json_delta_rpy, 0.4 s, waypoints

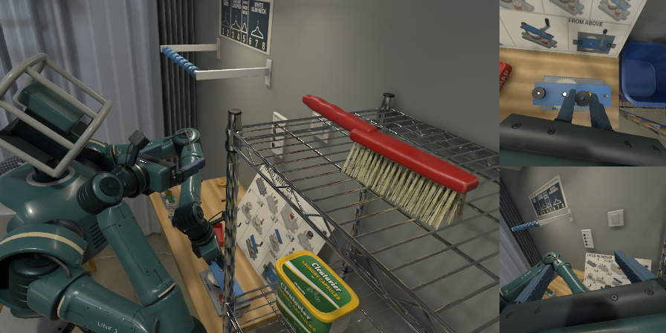R 325 -84 500, 63 77 -7, 77 -63 0, 110. L 441 -38 124, 46 5 -89, 10 -100 0, 25. Base. Camera 332 -787 850, 19 86 -47, 98 -19 5

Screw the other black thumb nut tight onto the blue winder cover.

{"right": {"position": {"x": 0.1, "y": -0.5, "z": 0.1}}, "left": {"position": {"x": 20.9, "y": -57.3, "z": -20.9}, "rotation": {"roll": -0.3, "pitch": -0.4, "yaw": 6.6}, "grip": 0.00}, "base": {"forward": -0.3, "left": 0.3, "turn_left": 0.0}}
